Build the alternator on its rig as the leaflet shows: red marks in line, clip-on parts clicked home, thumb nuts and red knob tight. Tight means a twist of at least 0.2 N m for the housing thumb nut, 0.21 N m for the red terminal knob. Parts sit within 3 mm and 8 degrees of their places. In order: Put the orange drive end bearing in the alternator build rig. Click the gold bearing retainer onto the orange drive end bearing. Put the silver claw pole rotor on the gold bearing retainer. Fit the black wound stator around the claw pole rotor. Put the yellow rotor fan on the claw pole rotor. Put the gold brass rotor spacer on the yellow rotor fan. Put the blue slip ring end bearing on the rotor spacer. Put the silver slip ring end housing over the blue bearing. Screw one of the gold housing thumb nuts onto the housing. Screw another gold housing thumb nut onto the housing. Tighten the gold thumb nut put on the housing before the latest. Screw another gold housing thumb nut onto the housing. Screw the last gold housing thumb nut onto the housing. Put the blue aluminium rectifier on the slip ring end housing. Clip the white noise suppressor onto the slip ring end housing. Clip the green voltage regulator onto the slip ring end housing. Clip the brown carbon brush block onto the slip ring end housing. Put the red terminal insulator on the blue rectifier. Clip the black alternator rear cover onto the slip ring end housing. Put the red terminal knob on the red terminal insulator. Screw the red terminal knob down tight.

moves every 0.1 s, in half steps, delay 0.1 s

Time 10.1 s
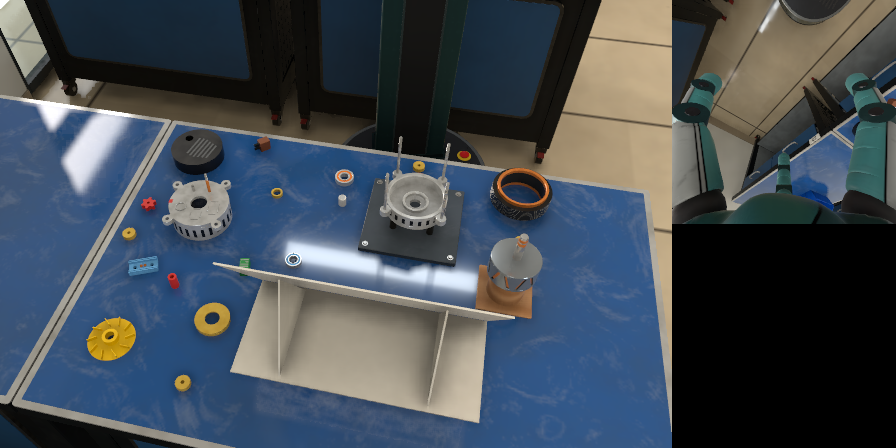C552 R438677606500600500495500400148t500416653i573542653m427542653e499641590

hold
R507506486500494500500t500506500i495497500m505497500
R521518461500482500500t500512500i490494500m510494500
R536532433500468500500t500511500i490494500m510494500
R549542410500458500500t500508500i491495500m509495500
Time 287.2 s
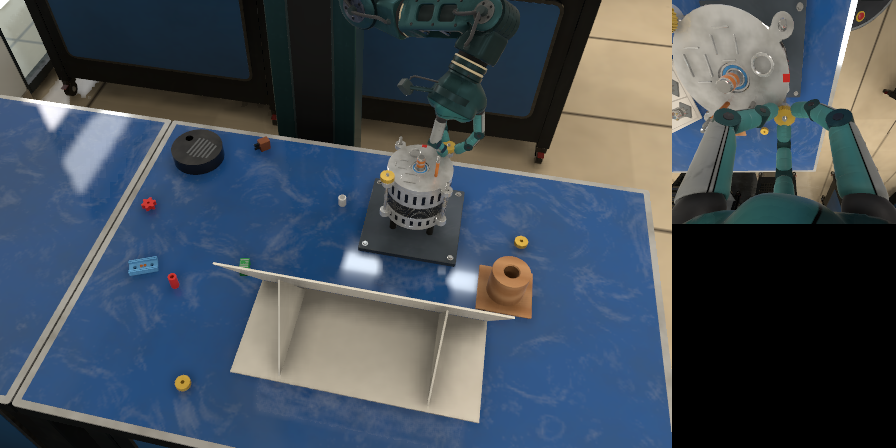C552 R551705455500600500569500572018t500483652i516509652m485509652e514663510

Rt500526485i469482477m532481476
Rt500509496i488493494m512493494
Rt500499500i500500501m500500501
Rt500499500i501500500m499500500
Rt500499499i501501499m499500499
Rt500499499i501501499m499501499
Rt500495500i504502500m496503500
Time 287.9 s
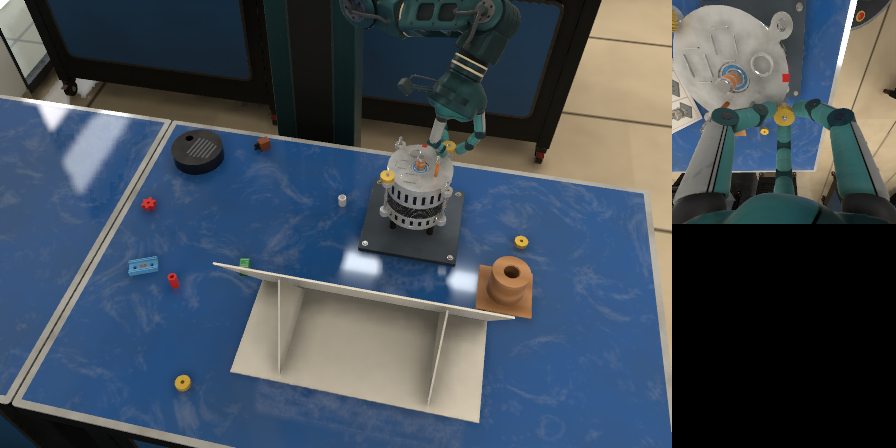C552 R551705456500600500570500572023t500481652i518510652m483510653e514663510

Rt500494501i505503500m495503500
Rt500493501i503502500
Rt500495501m498501500
Rt500496501
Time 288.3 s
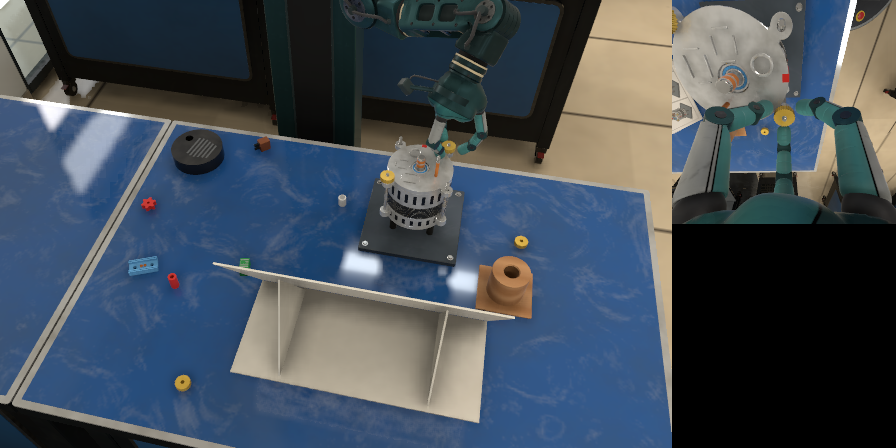C552 R551705456500600500570500572032t500476652i522512652m479512653e514663510

hold
hold
R500502500501454498500
R500502500501408498500t500499501
R497502501500386500500
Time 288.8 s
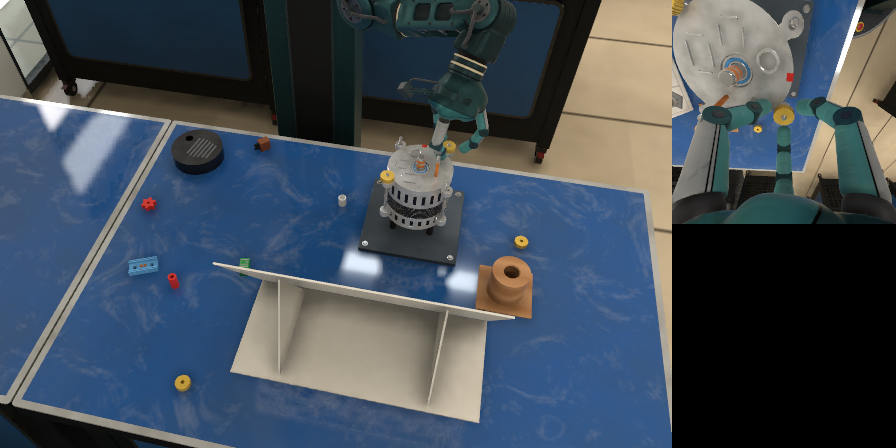C552 R551705456500600500553500585035t500474652i522513652m478513653e513664511

R497502501500384500500
R500502500500384500500
R501502498499392497500t500501500
R501502498499432497500
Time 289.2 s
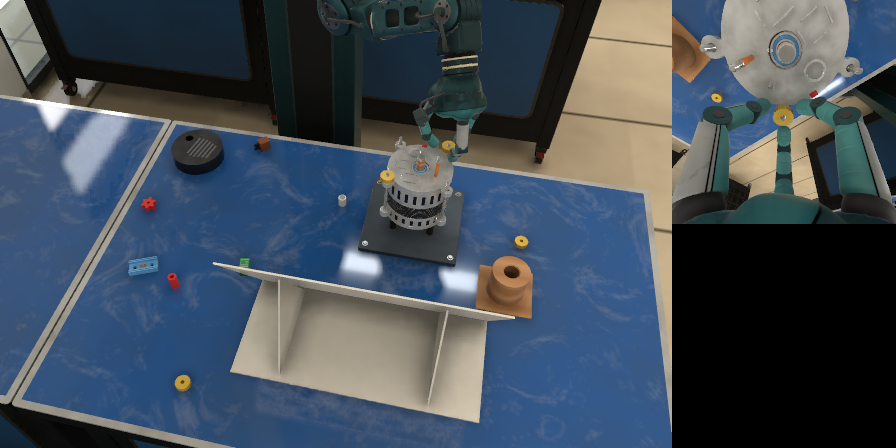C552 R551705456499600500473500596036t500473653i522513652m478513653e504671516

hold
R500500500500496500500t500501500i500500501
hold
hold
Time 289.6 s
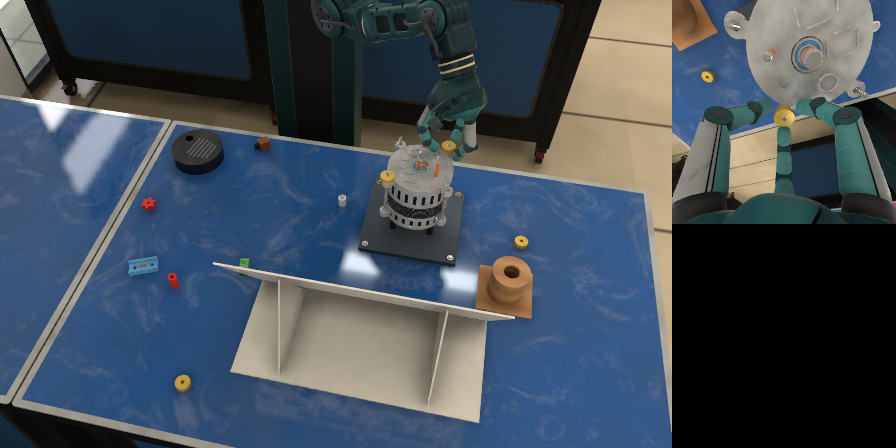C552 R551705456500600500454500589035t500474653i522513652m478513653e501672516

Rt500504499i498499500m503499500
Rt500506500i496497500m507496500
Rt500506500m504497500
Rt500505500i496498500m505497500
Rt500505500i496498500m501500500
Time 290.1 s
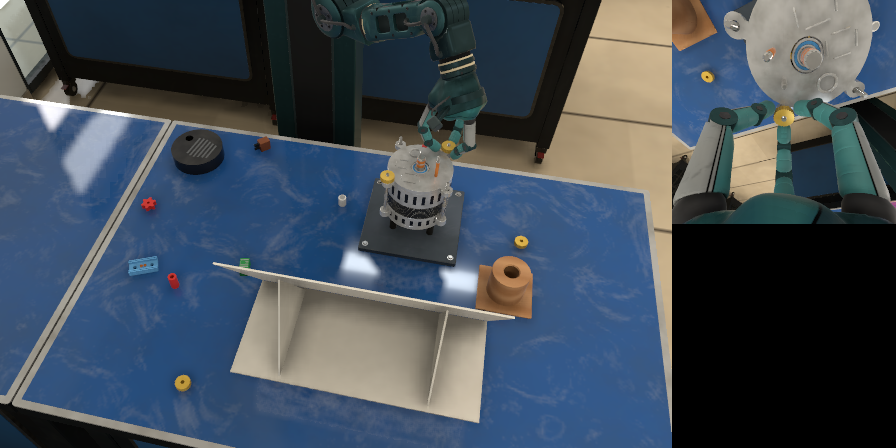C552 R550705456500600500454500589027t500479653i519511652m482511653e501672516

Rt500501500i496498500
Rt500508496i491495496m511494495
Rt500522487i475486483m527484482
R500502500500508500500t500532479i464479469m538478468
R500502500500546500500i465480471m536479470
